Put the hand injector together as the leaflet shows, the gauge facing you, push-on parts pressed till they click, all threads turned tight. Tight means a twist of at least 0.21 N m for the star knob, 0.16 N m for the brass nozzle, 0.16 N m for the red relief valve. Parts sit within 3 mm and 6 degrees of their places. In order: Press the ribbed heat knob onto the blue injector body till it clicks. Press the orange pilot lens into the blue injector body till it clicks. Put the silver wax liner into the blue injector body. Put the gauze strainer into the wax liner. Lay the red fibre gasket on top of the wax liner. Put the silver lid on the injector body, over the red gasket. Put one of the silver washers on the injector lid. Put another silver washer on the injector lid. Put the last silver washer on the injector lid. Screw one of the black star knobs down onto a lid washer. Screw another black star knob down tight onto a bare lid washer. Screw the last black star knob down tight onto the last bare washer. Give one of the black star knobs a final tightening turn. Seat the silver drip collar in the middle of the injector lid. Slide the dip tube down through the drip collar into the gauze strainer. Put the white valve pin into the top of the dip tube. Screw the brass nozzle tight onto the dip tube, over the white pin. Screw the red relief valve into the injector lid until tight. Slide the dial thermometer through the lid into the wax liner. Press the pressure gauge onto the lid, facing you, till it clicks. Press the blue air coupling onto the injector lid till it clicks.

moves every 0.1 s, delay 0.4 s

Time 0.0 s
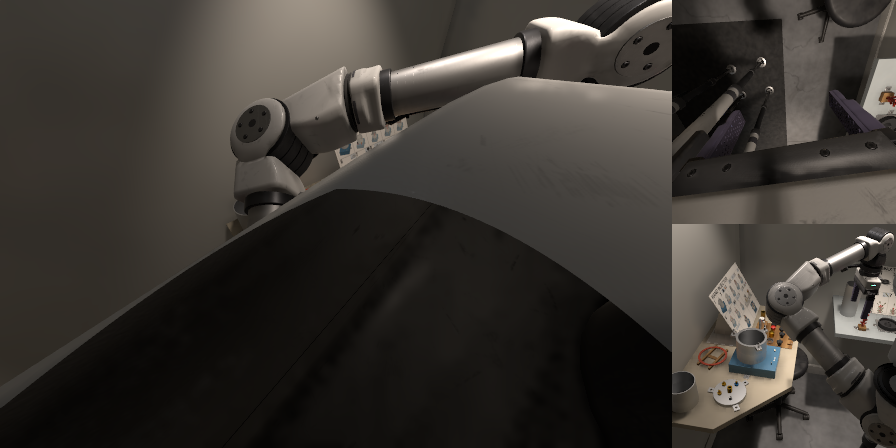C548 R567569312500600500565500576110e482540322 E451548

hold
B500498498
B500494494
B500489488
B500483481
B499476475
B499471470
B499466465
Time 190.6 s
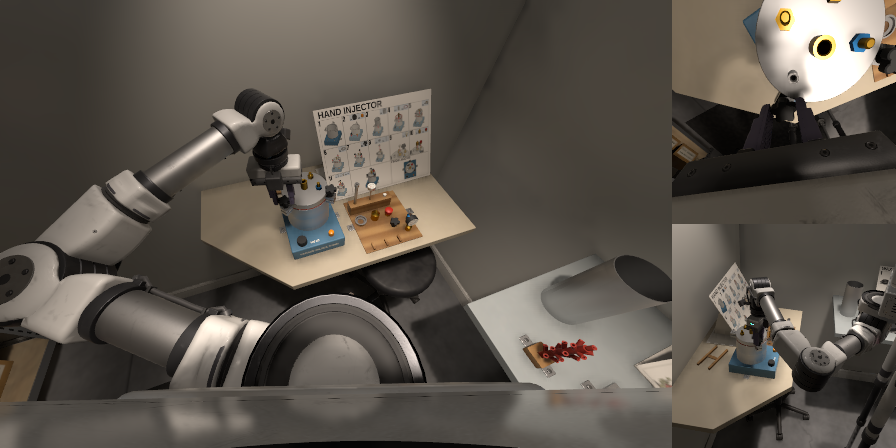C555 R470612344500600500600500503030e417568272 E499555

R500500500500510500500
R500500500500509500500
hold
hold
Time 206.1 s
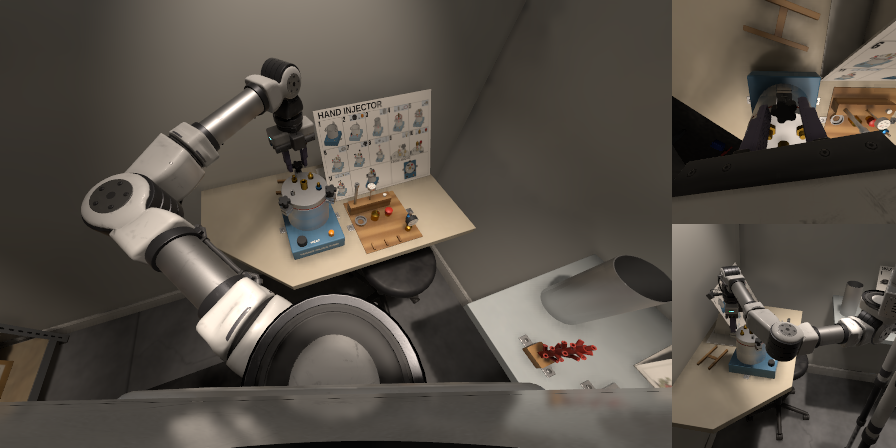C555 R474612378500600500563500578036e430565299 E499555

R500500500500443500500
R500500500500442499500
R500500500500442499500
R500500500500442500500
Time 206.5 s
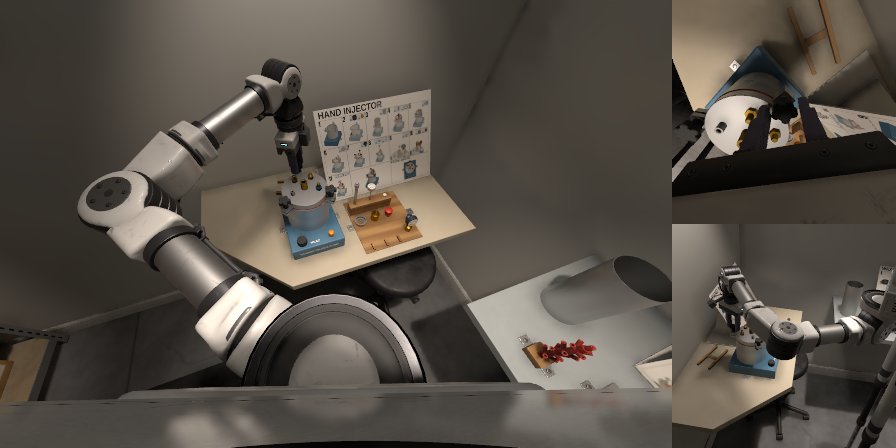C555 R474612377500600500488500599036e431564299 E499555

R500500500500442500500
R500500500500442500500
R500500500500442500500
R500500500500442500500
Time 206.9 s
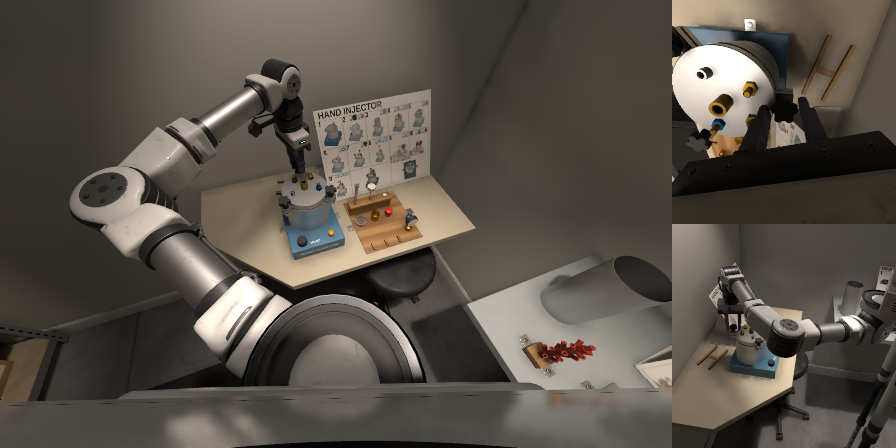C555 R474612378501600500426500567036e431561299 E499555

R501500500500443500500
R500500500500443500500
R500499500500442500500
R500500500500442500500e501493498
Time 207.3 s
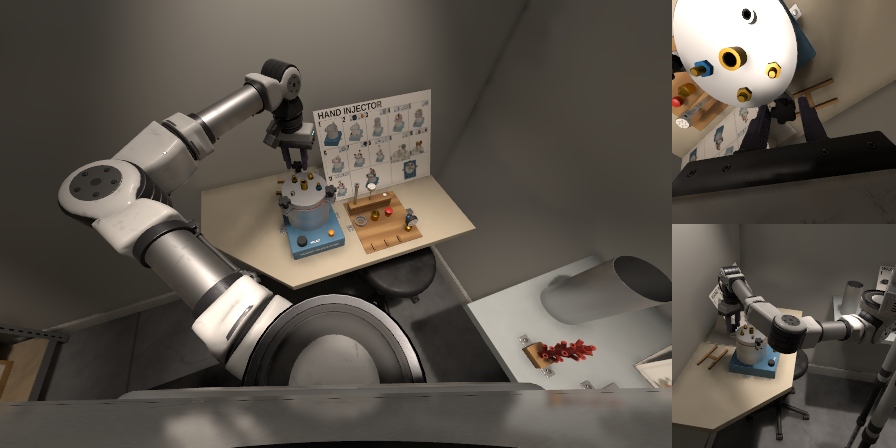C555 R474612378500600500400500493036e431557298 E499555

R500500500500442500500
R501500500500442500500
R500500500500442500500
R500500500500442500500
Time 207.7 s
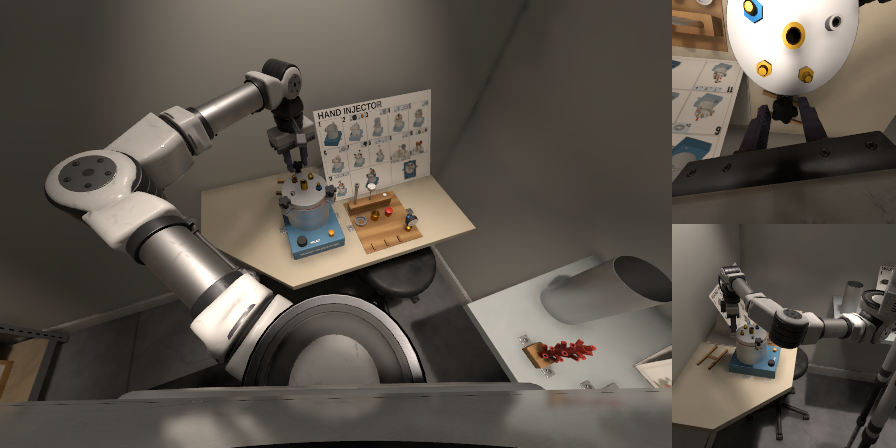C555 R474612378500600500436500423036e432553298 E499555

R500500500500442500500
R500500500499451500500
R500500500500472500500
R500500500500490500500
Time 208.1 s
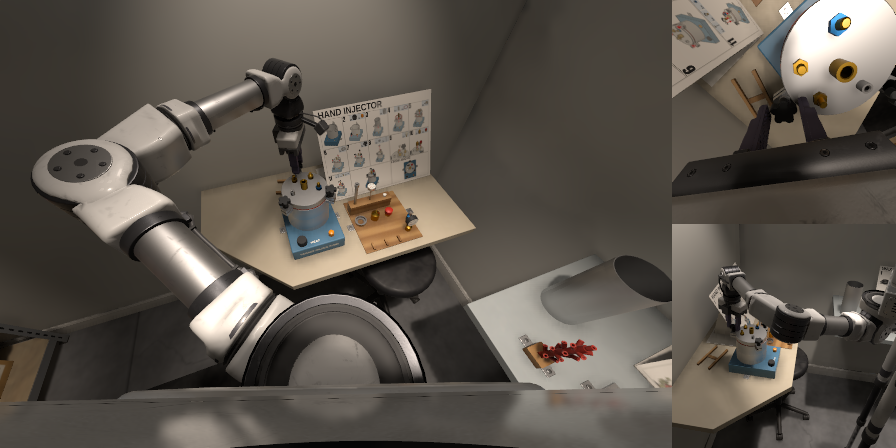C555 R474612378500600501522501402036e433549297 E499555

hold
hold
R500500500500501500463
hold
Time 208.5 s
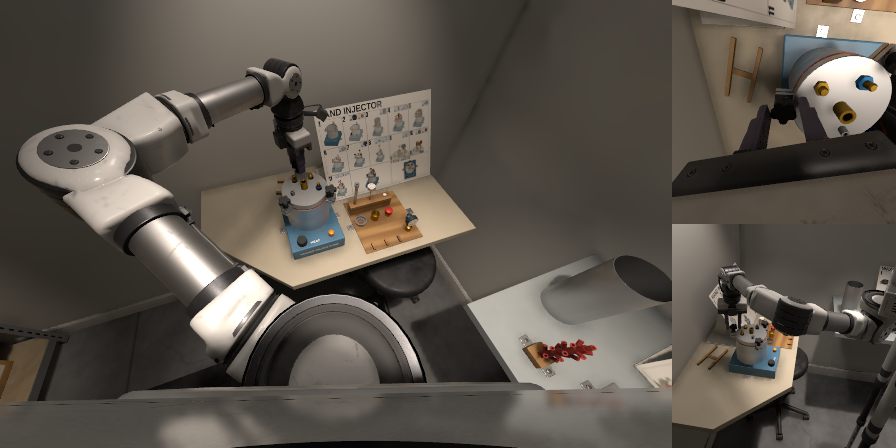C555 R474612378500600500562500422036e434546297 E499555

R500500500500500500500
hold
hold
hold
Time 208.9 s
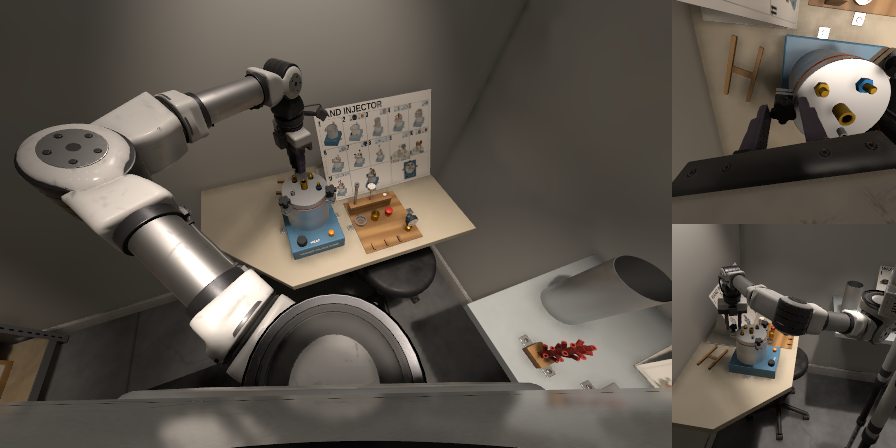C555 R474612378500600500562500422036e434546297 E499555

R501500499499502500500
R501500499499518500500
R501500499500540499500
R501500499500554499500e495515501
R502500499499558500500
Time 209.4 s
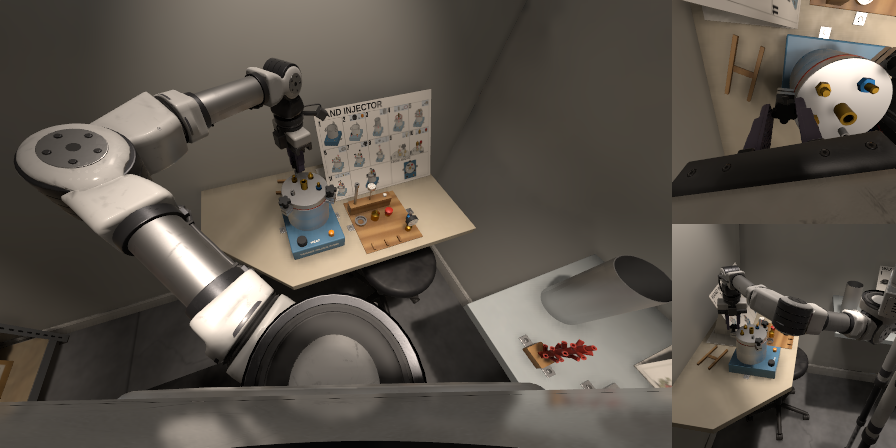C555 R474612378500600500562501422029e434546297 E499555

R502500499499558500500
R502500499500559500500
R501500499500559500500
R501500498499559500500
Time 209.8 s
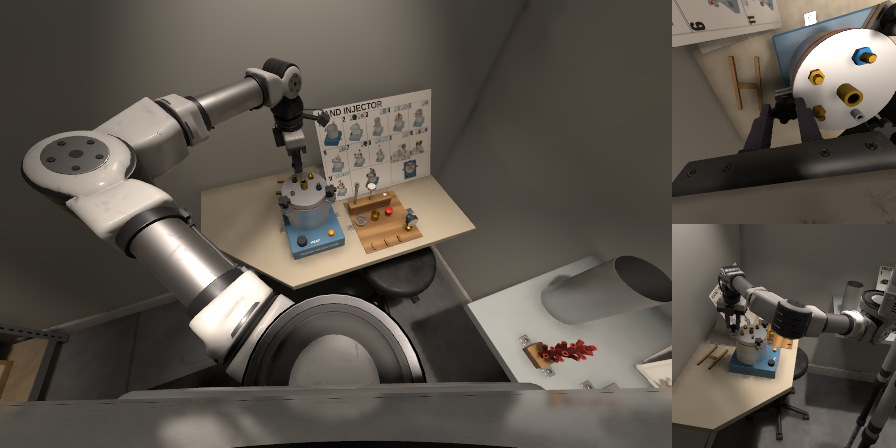C555 R474612378500600501513501401029e433550298 E499555

R501500498499558500500
R501500498499557500500
R501500499499547500500
R501500499499532500500
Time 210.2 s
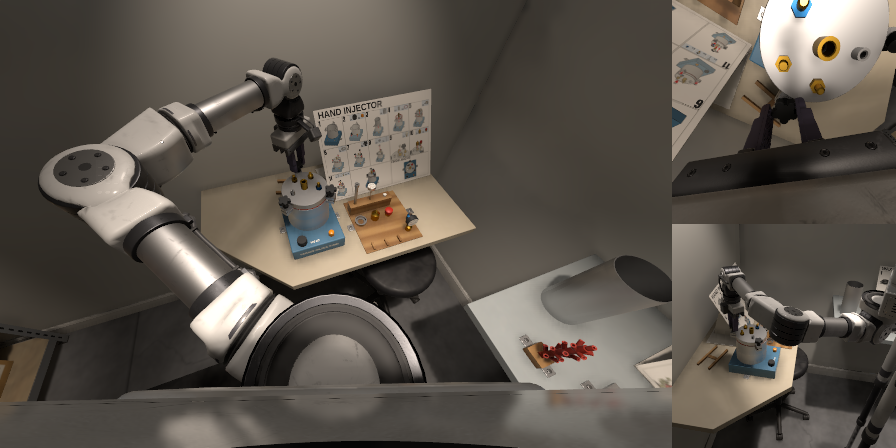C555 R474612378500600501429500429029e432554298 E499555

R501500499500523500500
R501500499500520500500
R501500499499520500500
R501500499500520500500
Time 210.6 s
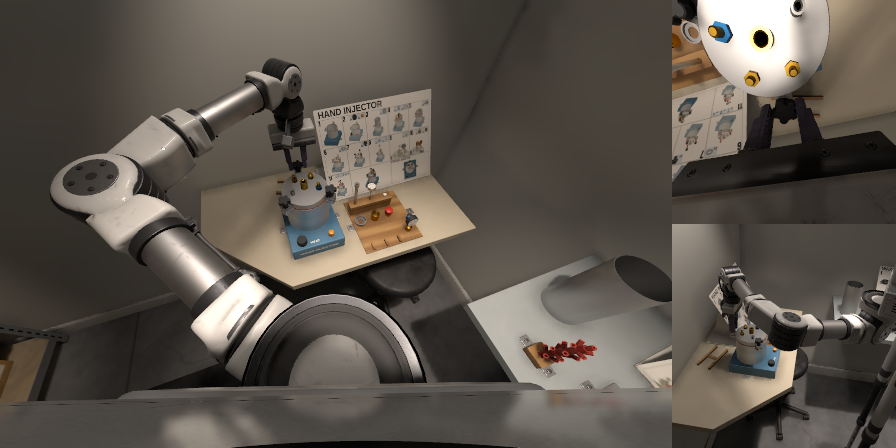C555 R475612378500600501402500482029e431557298 E499555

R501500499500531500500
R501500498500546500500
R501500498500555500500
R500500498500558500500
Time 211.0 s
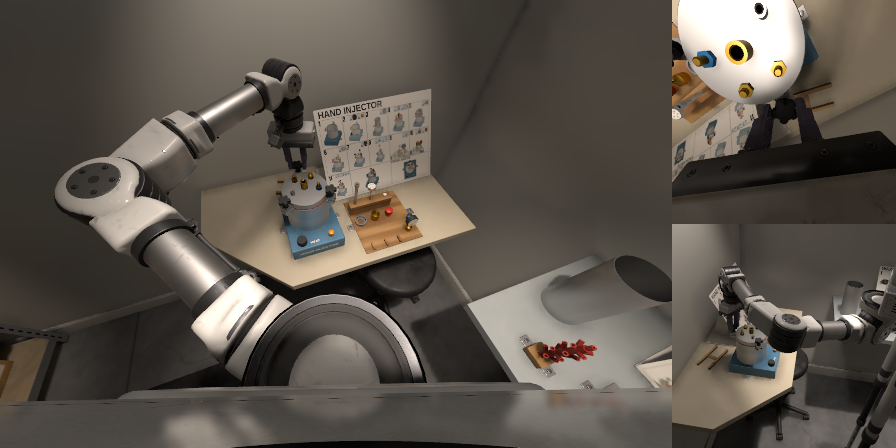C555 R475612378500600501401500513029e431558298 E499555

R500499499500558500500
R500499499500559501500
R500499499500558501500e500508502
R500499499500558500500
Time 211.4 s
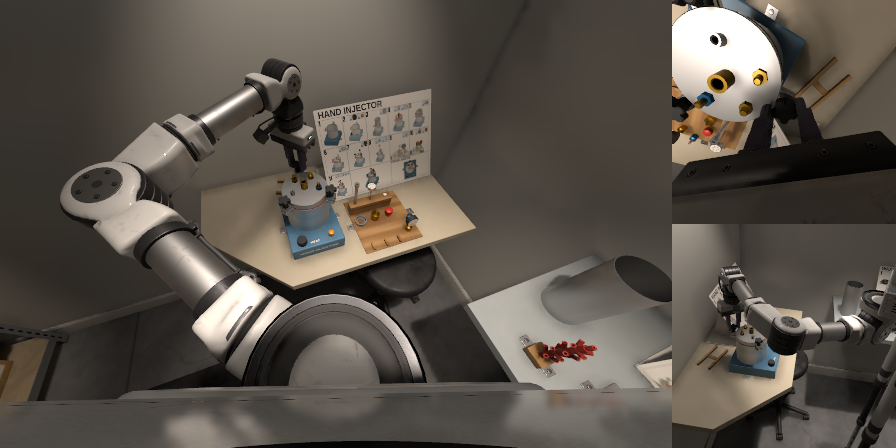C555 R475612377501600501425500566029e430561298 E499555

R500499499500558500500
R500499499500559500500
R500499499500559500500
R500499499500558500500
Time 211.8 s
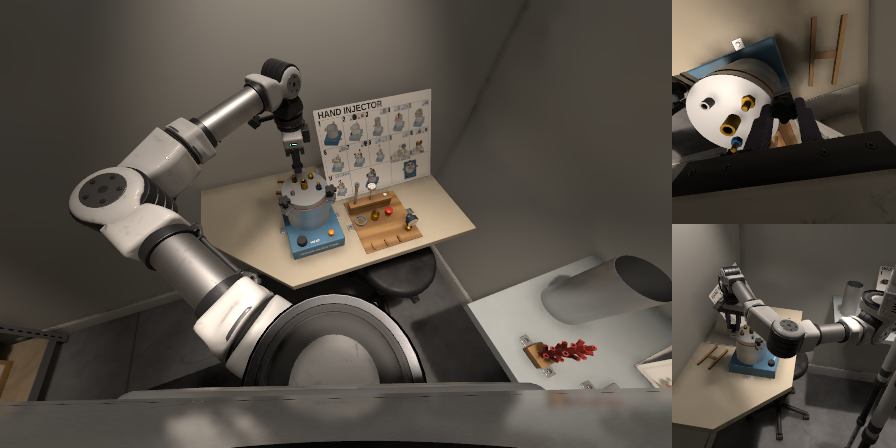C555 R474612377501600500506500600029e430564299 E499555

R500499499500558500500
R500499499500557500500
R500499499500546500500
R500499499500532500500
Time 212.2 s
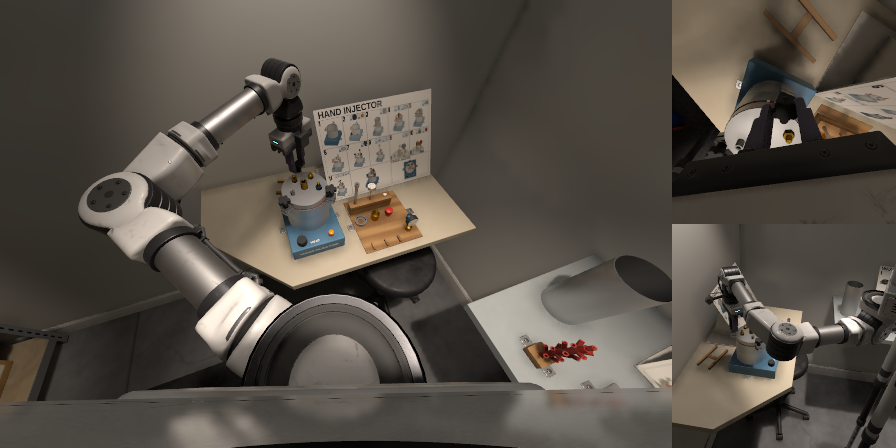C555 R474612377500600500577500564029e430565299 E499555

R500499499500523500500
R500499499500520500500
R500499499500519500500
R500499499500519500500
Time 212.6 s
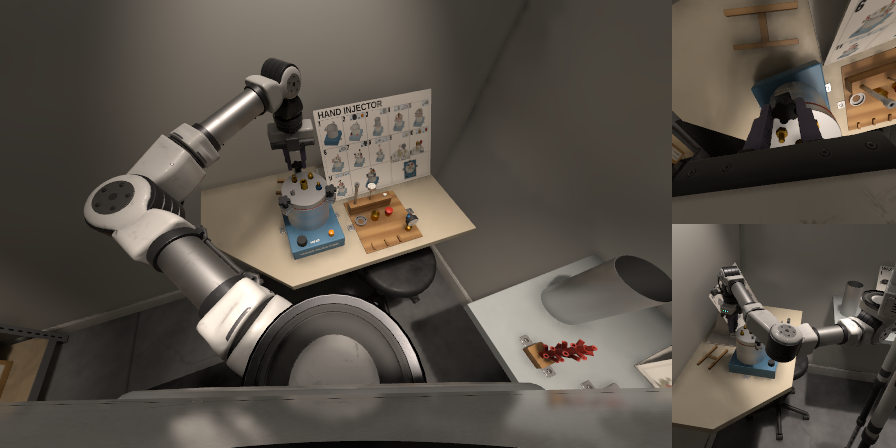C555 R474612377500600500599500510029e430567300 E499555

R500499499500513500500
R500499499500506500500
hold
hold
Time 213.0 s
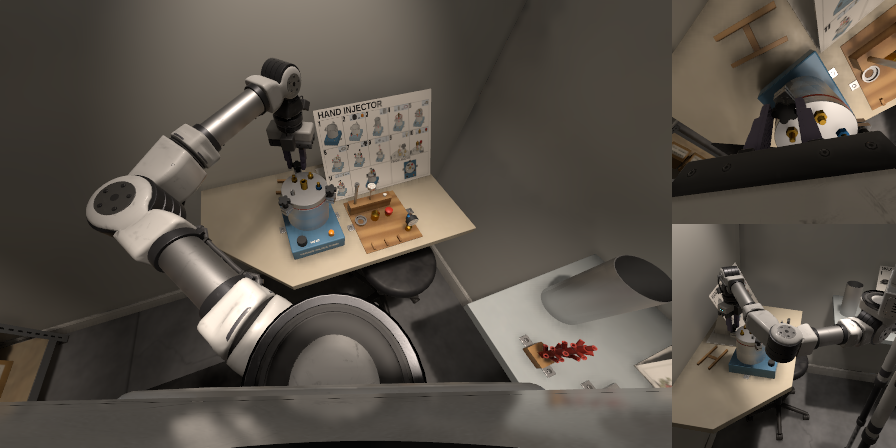C555 R474612378500600500598500479029e430567300 E499555

R500499499500500500510
R500499499500500500507
hold
hold
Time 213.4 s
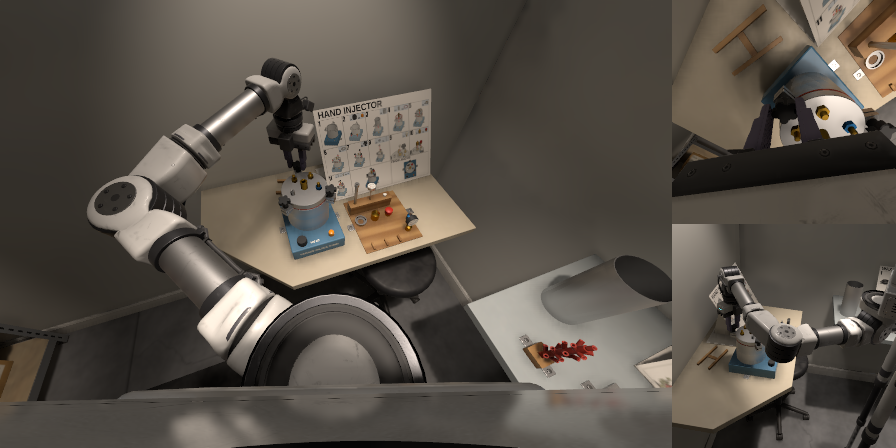C555 R474612378500600500596500474029e431567300 E499555

R500500500500491500500
R500500500500470500500
R500500500500451500500
R500500500500441500500e500499500
R500500500500440500500
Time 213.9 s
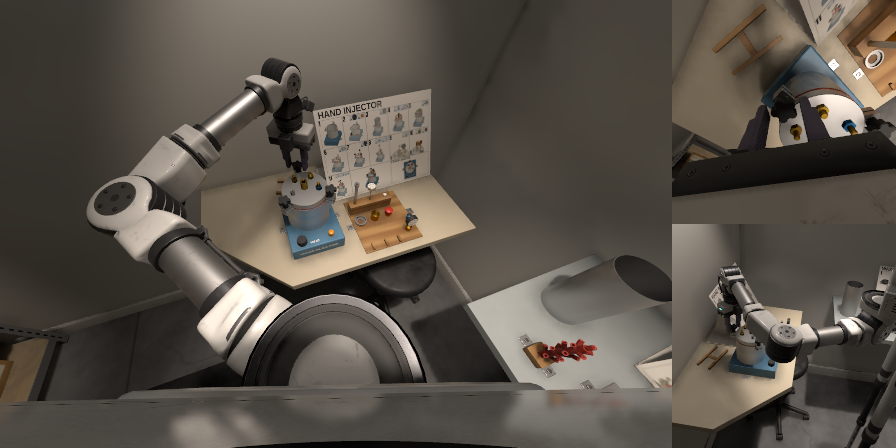C555 R474612377500600500597500477036e430567300 E499555

R500500500500440500500
R500500500500440500500
R500500500500440500500
R500500501500440500500
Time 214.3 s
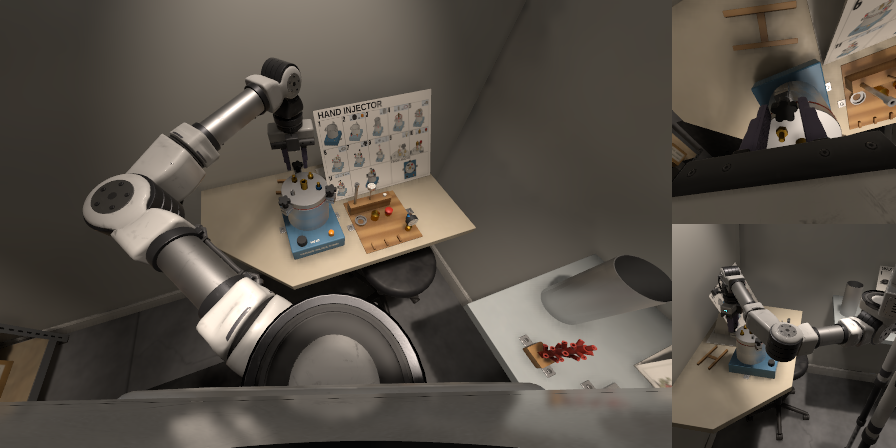C555 R474612377500600500587500549036e430566300 E499555

R500500501500440500500
R501500500500440500500
R500500500500440500500e500497499
R500500500500440500500
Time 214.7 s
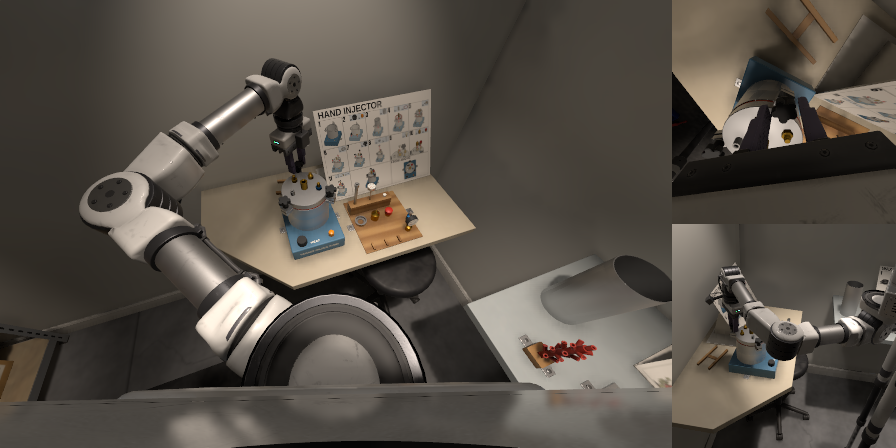C555 R474612378500600500522500598036e431564299 E499555

R500500500501440500500
R500499500501440500500
R500499500500440500500
R500500500500440500500
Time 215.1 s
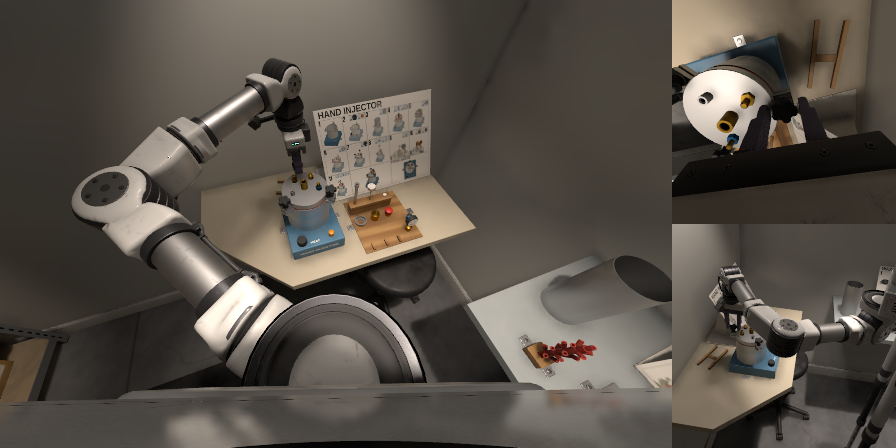C555 R474612378500600500451500587036e431562299 E499555

R501500500500440500500
R500500500500440500500
R500500500500440500500e501495500
R500500500500440500500
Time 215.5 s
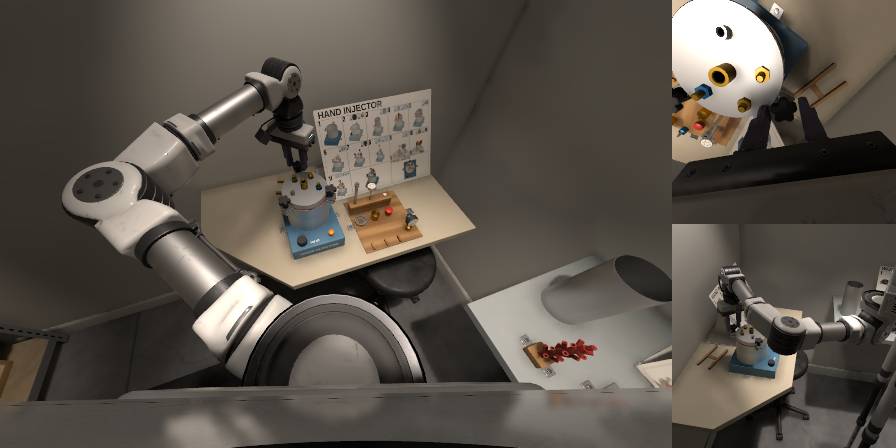C555 R474612378500600500402500522036e431558299 E499555

R501500500500440500500
R500500500500440500500
R500500500500440500500
R500500500500449500500
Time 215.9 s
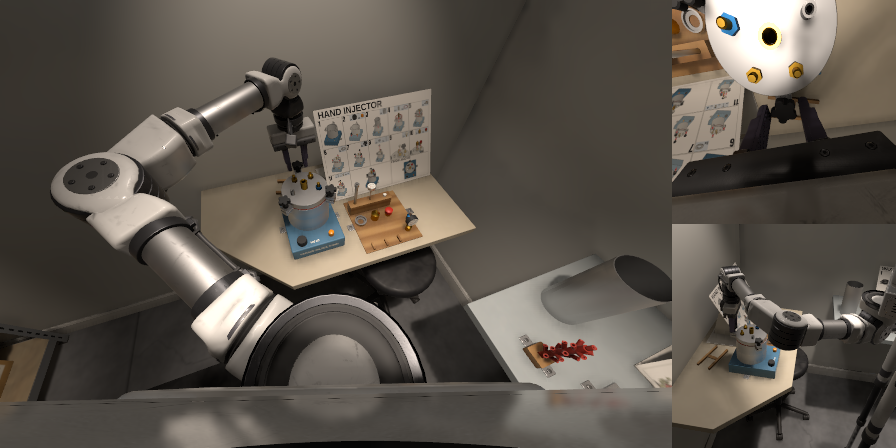C555 R474612378500600500425500434036e431556298 E499555

R500500501500470500500
hold
hold
hold
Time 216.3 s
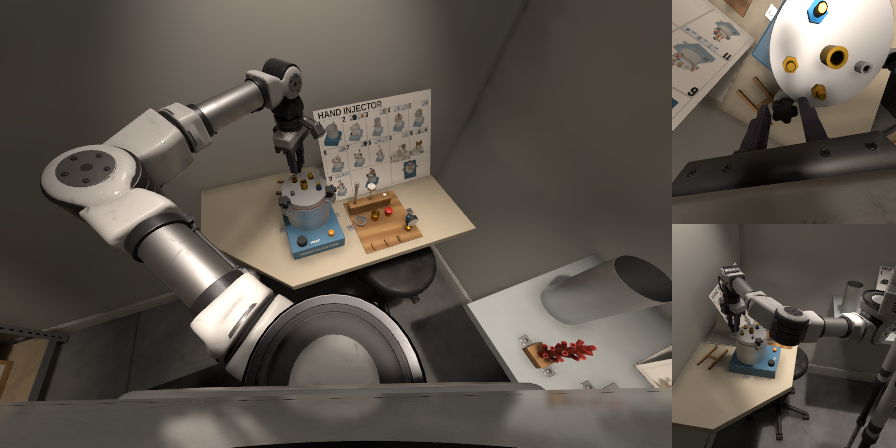C555 R474612378500600500496500400036e432551298 E499555

R500500500500500500463
hold
hold
hold
hold
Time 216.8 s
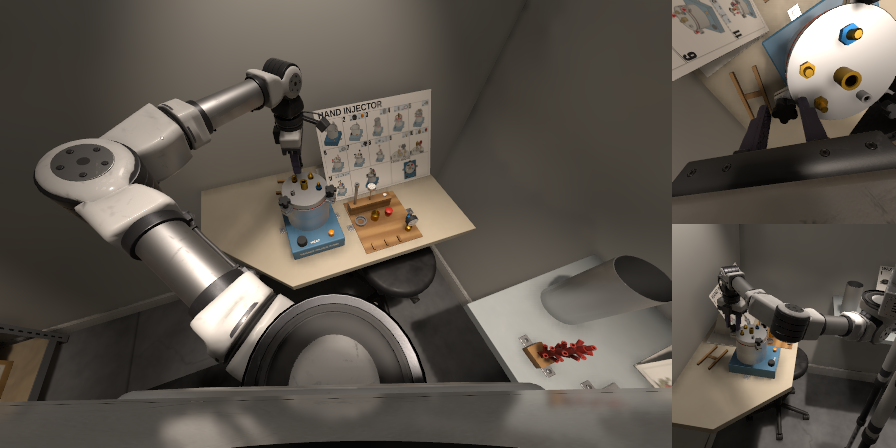C555 R474612378500600500505500400036e433551298 E499555

hold
R500500500500508500500
R500500500500528500500
R500500500500546500500
R500500500500555500500
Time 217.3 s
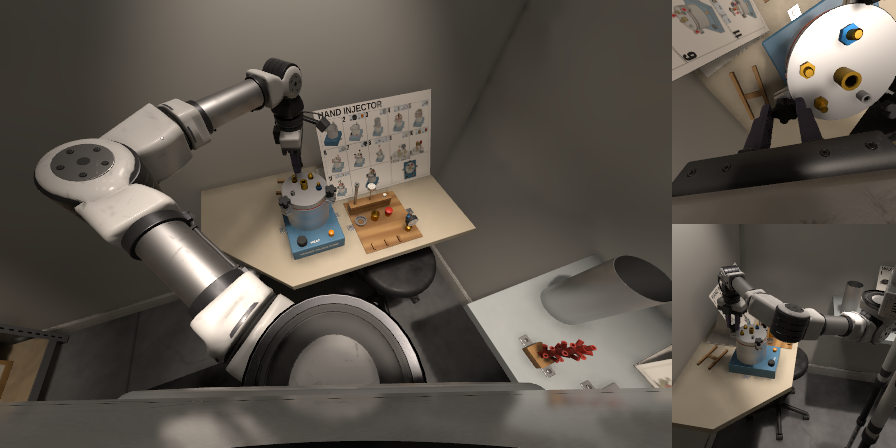C555 R474612378500600500505500400029e433551298 E499555

R500500500500556500500
R500500500500555500500
R500500500500555500500
R500500500500556500500
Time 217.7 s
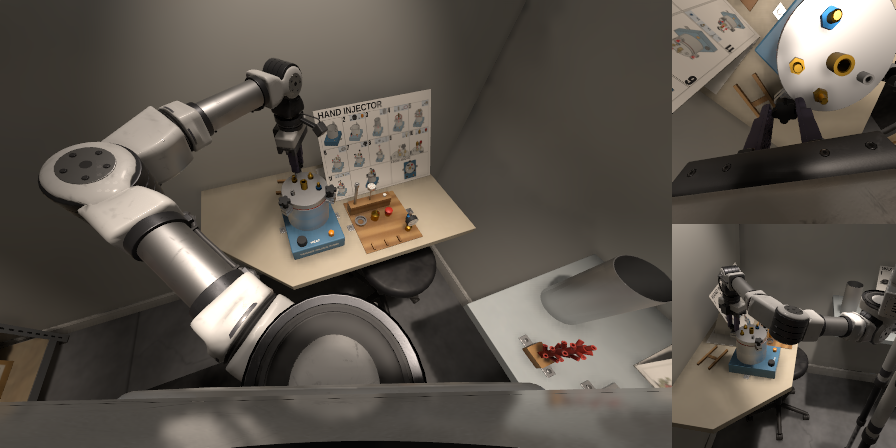C555 R475612378500600500462500407029e432553298 E499555

R500500500500550500500
R500500500500537500500
R500499501500525500500
R500499501500520500500
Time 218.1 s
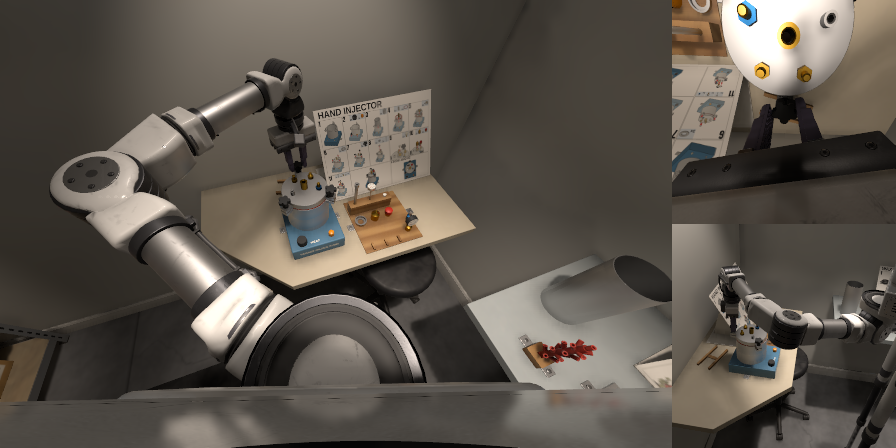C555 R475612378500600500405500469029e431557299 E499555

R500499501500518500500
R500499501500518500500
R500499501500518500500
R500499501500518500500e500506502
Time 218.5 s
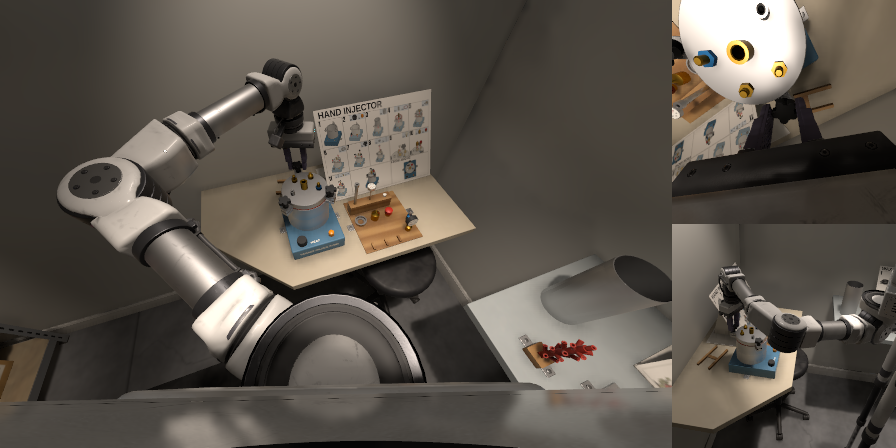C555 R475612377500600500401500511029e431558299 E499555

R500499501500518500500
R501499501500519500500
R501499501500519500500
R501499501500518500500
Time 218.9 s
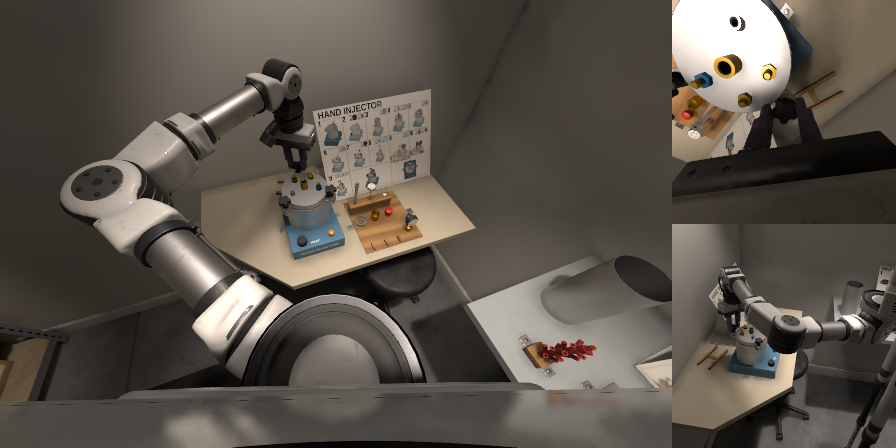C555 R474612377500600500406500533029e431560299 E499555

R500499501500523500500
R500499501500537500500
R500499501500549500500
R501499501500554500500
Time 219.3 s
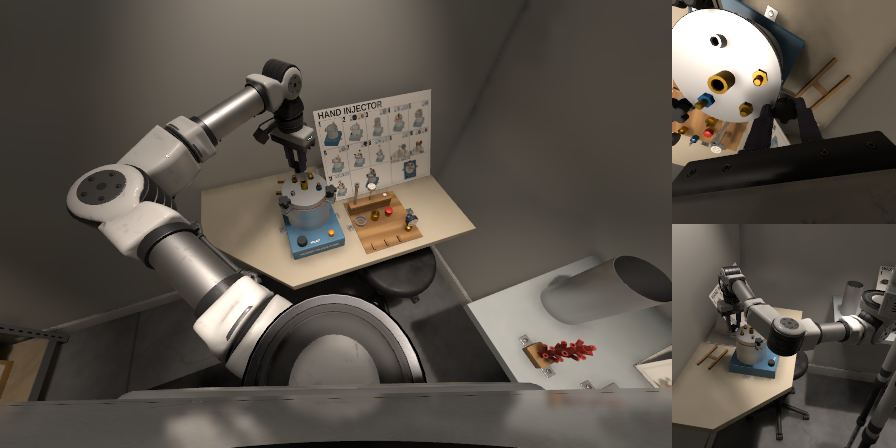C555 R475612377500600500419500559029e431561299 E499555

R501499501500555500500
R501499501500556500500
R501499501500556500500
R501499500500556500500
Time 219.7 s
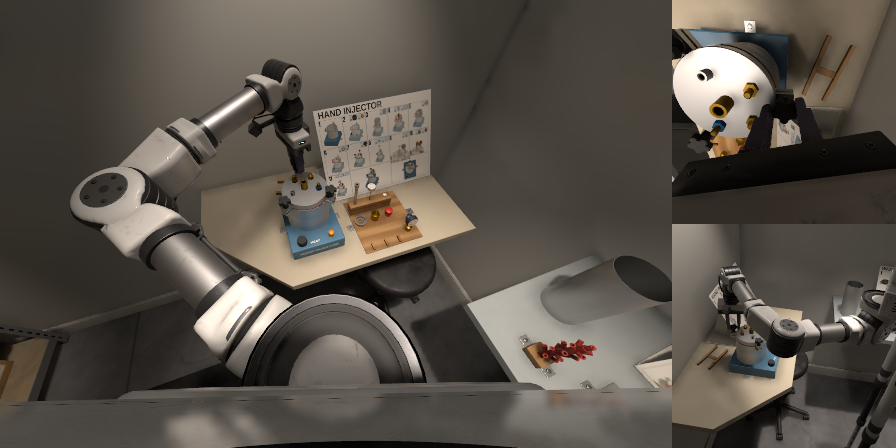C555 R474612377500600500467500594029e430563299 E499555

R501499500500551500500
R501499500500537500500
R501499500500525500500
R501499500500519500500
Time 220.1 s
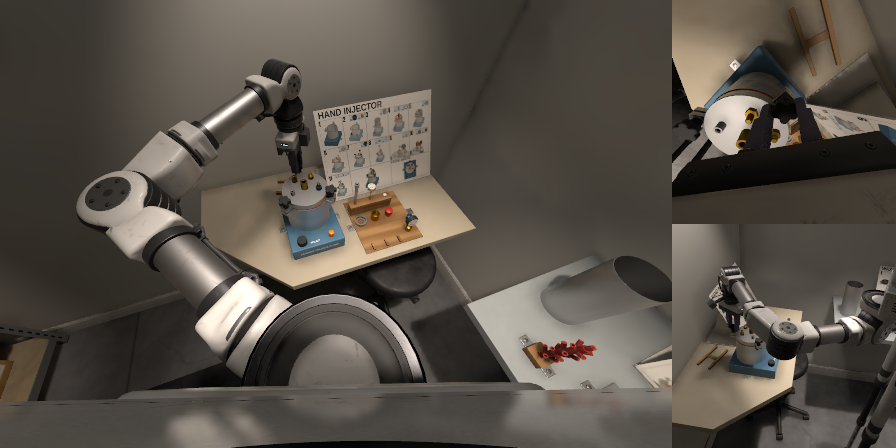C555 R474612377500600500534500594029e430565299 E499555

R501499500500519500500
R501499500500519500500
R501499500500524500500
R501499500500536500500
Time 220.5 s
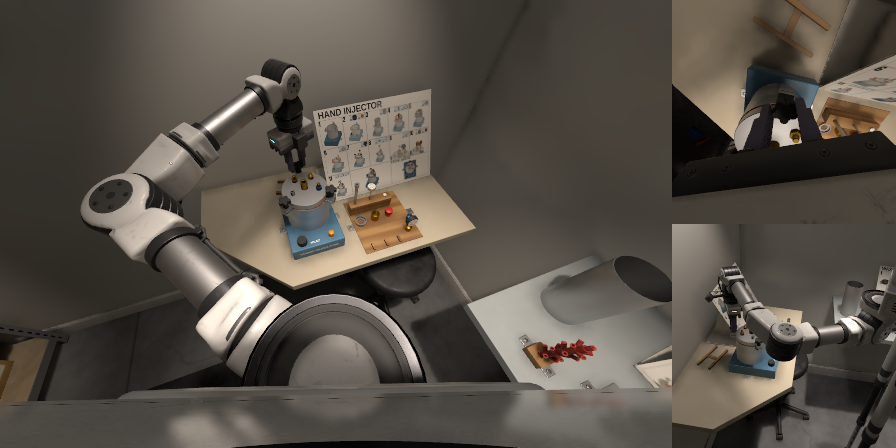C555 R474612378500600500576500565029e430566299 E499555

R501499500500549500500
R501499500500555500500
R501499500500548500500
R500499500500527500500
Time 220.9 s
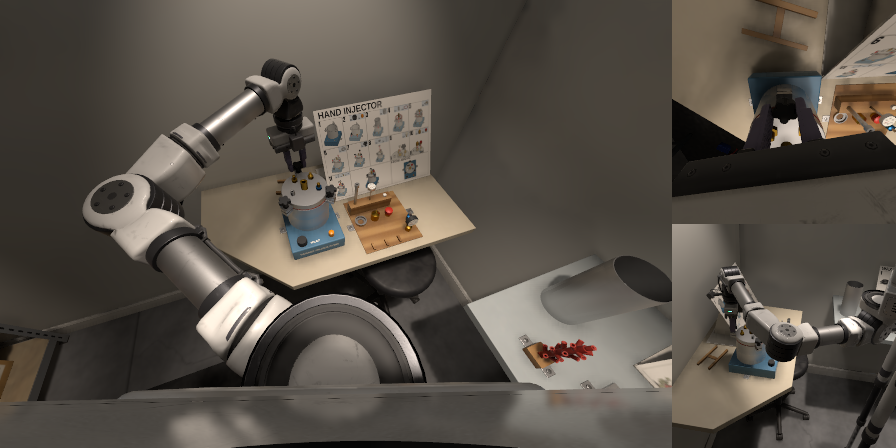C555 R474612378500600500594500534029e430566300 E499555

R500499499500509500500
hold
hold
R500499499500500500510
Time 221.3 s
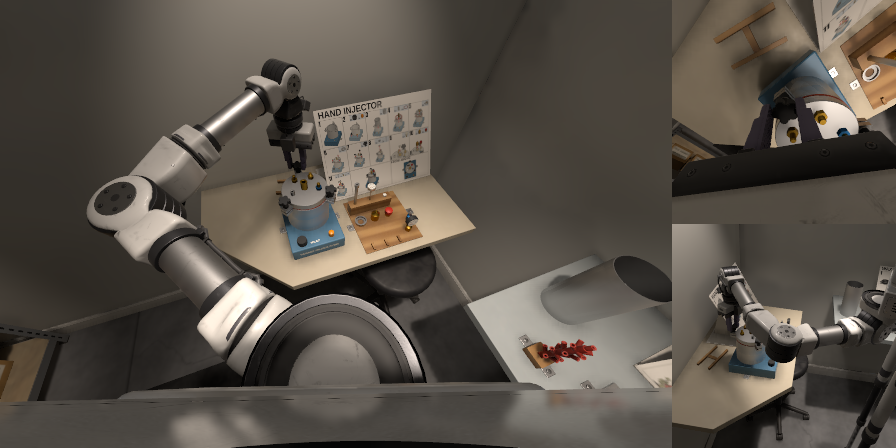C555 R474612378500600500597500475029e431567300 E499555

R500499499500500500507
hold
hold
R500500500500491500500e501503502
R500500501500470500500
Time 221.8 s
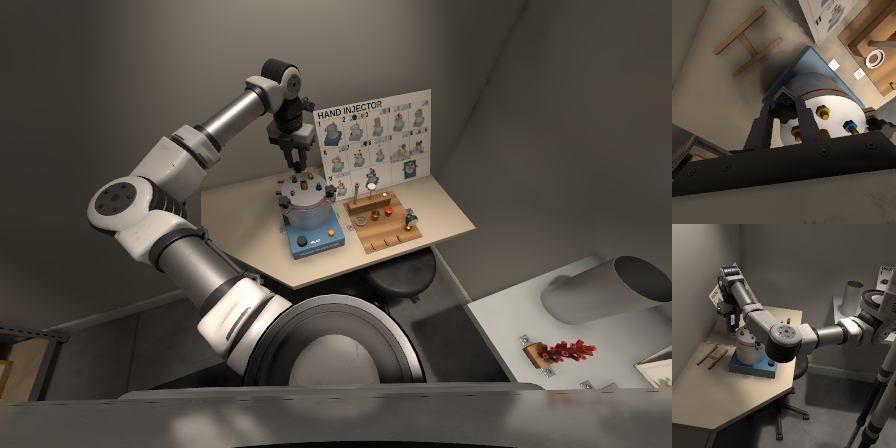C555 R474612378500600500596500472029e430567300 E499555

R500500500500451500500
R500500500500442500500
R500500500500440500500
R500500500500440500500
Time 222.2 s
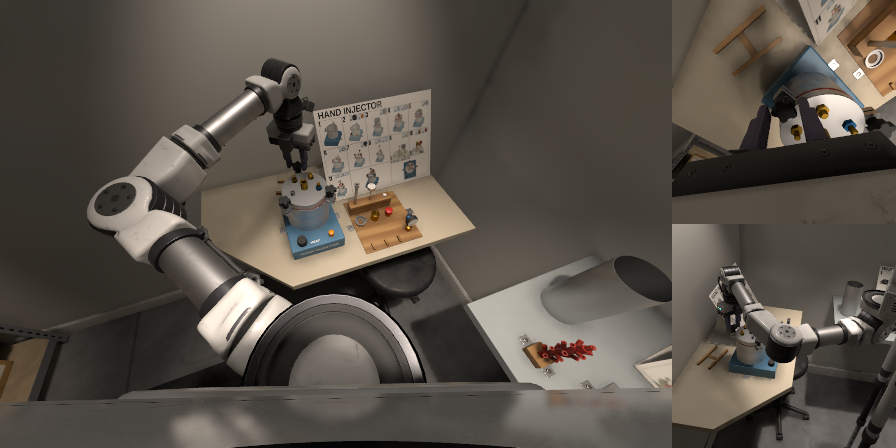C555 R474612378500600500598500480036e430568300 E499555

R500500500500440500500
R500500500500440500500
R501500500500440500500
R501500500500440500500e501498501
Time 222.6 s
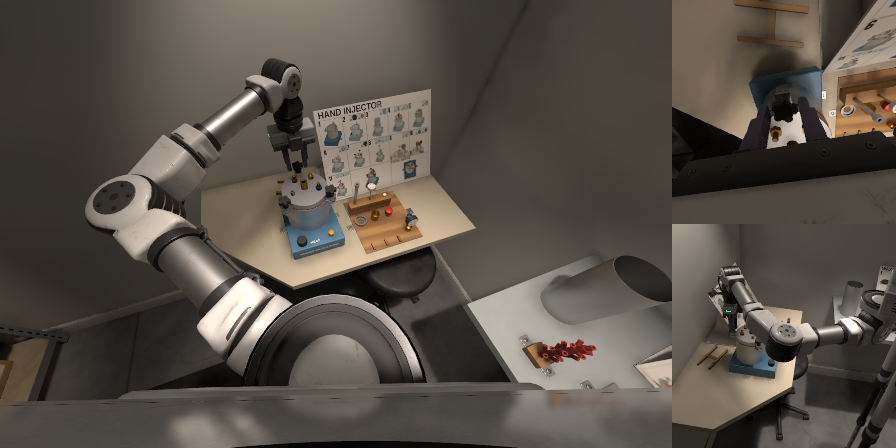C555 R474612378500600500582500557036e431566300 E499555

R500500500500440500500
R500500500500440499500
R500500500501440500500
R500500500500440500500
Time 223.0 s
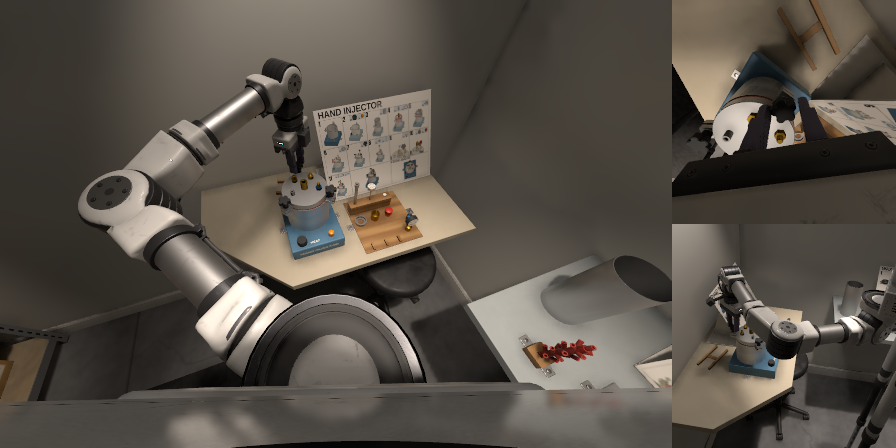C555 R474612378500600500513500599036e431564300 E499555

R500500500500440500500
R500499501500440500500
R500500500500440500500
R500500500500440500500
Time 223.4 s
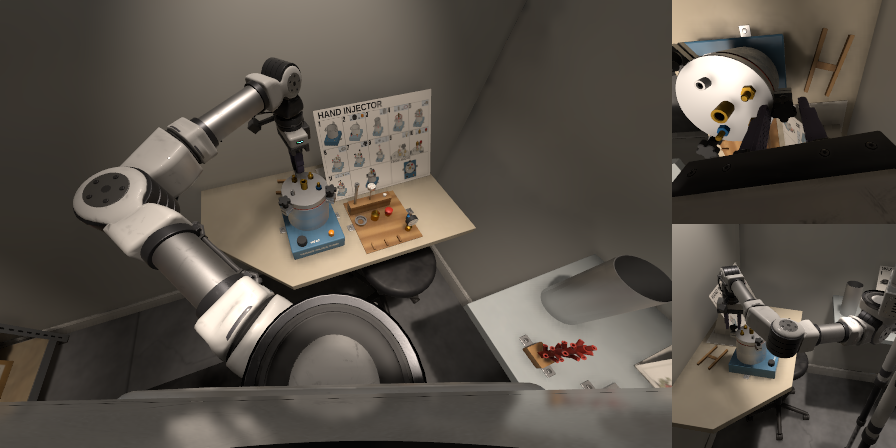C555 R475612378500600500435500576036e431561299 E499555

R500500500500440500500e500494498
R500500500500440500500
R500500500500440500500
R500500500500440500500
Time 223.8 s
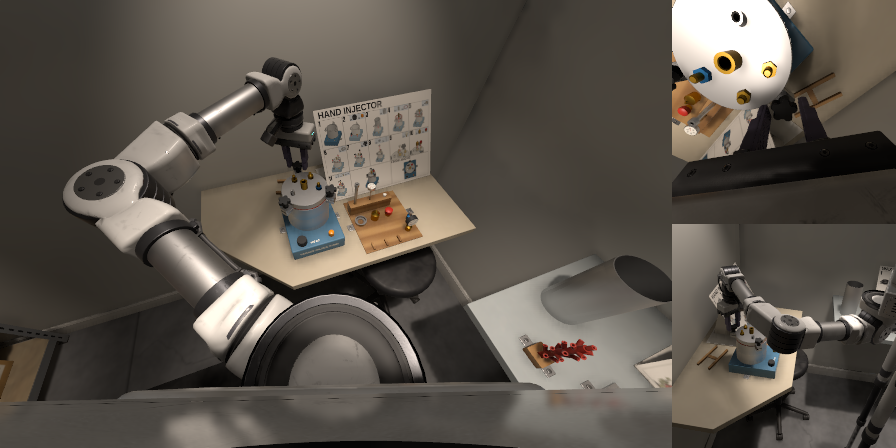C555 R474612378500600500400500503036e431558299 E499555

R501499500500440500500
R500500500500440500500
R500500500500449501500e502493500
R500500500500470500500
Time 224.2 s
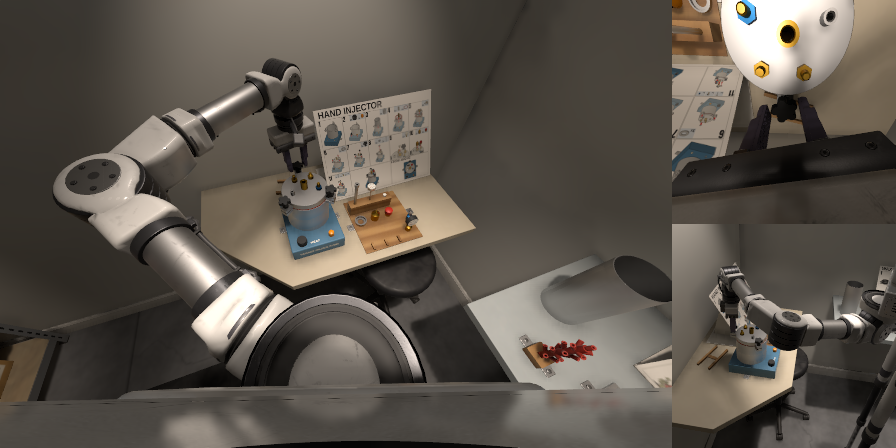C555 R474612378500600500431500427036e432555298 E499555

hold
hold
hold
R500500500500500500463
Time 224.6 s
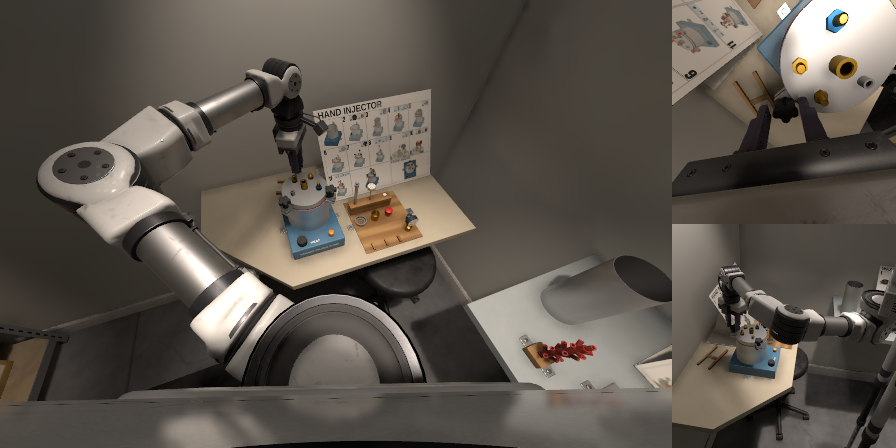C555 R474612378500600500500500400036e432552298 E499555

hold
hold
hold
hold
hold
